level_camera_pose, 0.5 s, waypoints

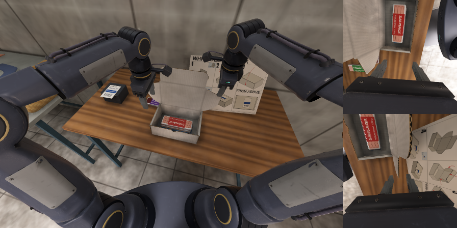R 208 341 419, 6 98 21, 24 -22 95, 36. L -93 358 382, 3 100 9, -25 9 -96, 71. Base. Head -3 50. Camera 579, 0 77 64, 100 0 0
R552585355506598521524478595036 L477590346503600509475509404071 B500500500 E500500

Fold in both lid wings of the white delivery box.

L468581368504598518475519405036 E499500
